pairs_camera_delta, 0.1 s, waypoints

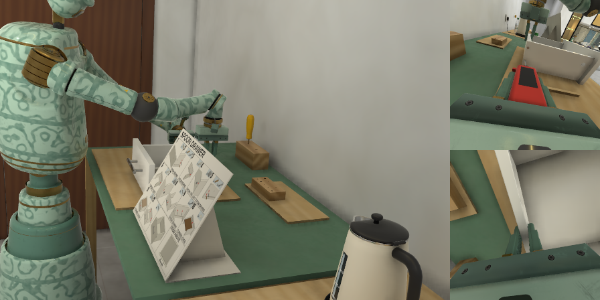R -56 32 1818, -9 96 26, -94 0 -34, 14. L -157 -18 2089, 33 40 -85, -94 1 -35, 42. Base. Camera 644, 7 -96 -28

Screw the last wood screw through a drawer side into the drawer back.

R: position x=-1 y=-3 z=+1 rotation rx=+0.7 ry=-0.2 rz=+0.1 grip=-13 | L: position x=-3 y=-2 z=+2 rotation rx=+0.8 ry=+0.3 rz=-0.6 grip=-10 | base forward=+0 left=+0 turn_left=+0.0
